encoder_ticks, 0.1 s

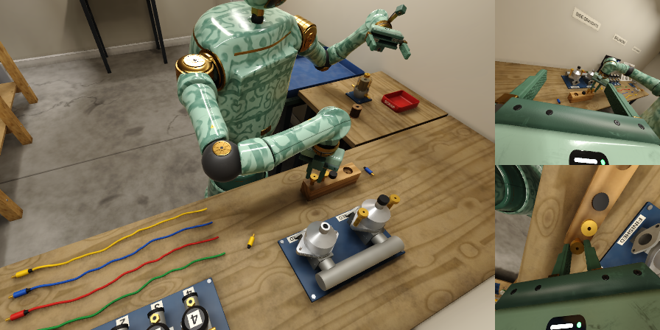R joints 91 32 -84 108 -132 113 -71, 445 -105 93, 0 2 -100, 94 34 0, 25. L joints -1 49 50 130 -83 77 -39, 379 326 333, 63 -78 -7, -76 -63 16, 110. Torso joints 317. Base. Camera 656 -627 701, -47 49 -74, 70 71 3
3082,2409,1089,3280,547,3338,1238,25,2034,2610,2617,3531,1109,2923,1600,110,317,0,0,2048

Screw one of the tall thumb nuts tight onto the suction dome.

3105,2409,1095,3282,563,3354,1232,0,2034,2609,2618,3531,1109,2923,1599,110,317,0,0,2048
